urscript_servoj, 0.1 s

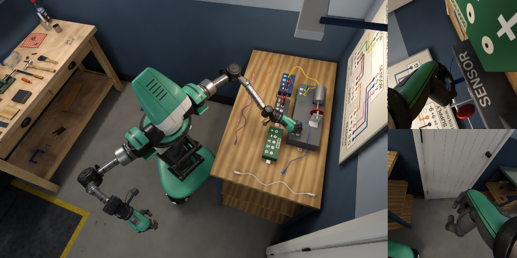R joints 117 103 -74 115 105 -80 28, 412 -396 231, 0 35 -94, 100 -8 -3, 10, tips 18 29 107, 17 65 108, 6 44 74, -10 40 66, -22 39 59. L joints 106 90 -105 106 5 -34 11, 599 548 111, 52 80 -30, -84 54 -3, 0, tips 16 -38 107, 19 -54 109, 7 -45 62, -10 -43 56, -22 -42 51. Torso joints 184. Base. Camera 756 -287 1347, -43 27 -86, 69 72 -11
servoj([2.0500, 1.7932, -1.2889, 2.0115, 1.8337, -1.4003, 0.4852]) # right
rq_move(229) # right
set_thumb([0.018, 0.029, 0.107]) # right
set_index([0.017, 0.065, 0.108]) # right
set_middle([0.006, 0.044, 0.074]) # right
set_ring([-0.010, 0.040, 0.066]) # right
set_little([-0.022, 0.039, 0.059]) # right
servoj([1.8462, 1.5754, -1.8328, 1.8440, 0.0864, -0.5900, 0.1964]) # left
rq_move(255) # left
set_thumb([0.016, -0.038, 0.107]) # left
set_index([0.019, -0.054, 0.109]) # left
set_middle([0.007, -0.045, 0.062]) # left
set_ring([-0.010, -0.043, 0.056]) # left
set_little([-0.022, -0.042, 0.051]) # left
set_torso([0.184])
set_base([0.000, 0.000, 0.0000])

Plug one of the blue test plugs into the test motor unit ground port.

servoj([2.0493, 1.7776, -1.2857, 2.0074, 1.8274, -1.4041, 0.4959]) # right
set_index([0.017, 0.064, 0.108]) # right
set_little([-0.021, 0.039, 0.059]) # right
servoj([1.8326, 1.5584, -1.8440, 1.8145, 0.1530, -0.5686, 0.1805]) # left
set_thumb([0.019, -0.050, 0.100]) # left
set_index([0.022, -0.043, 0.101]) # left
set_little([-0.022, -0.042, 0.050]) # left
set_torso([0.182])
set_base([0.000, 0.000, 0.0001])
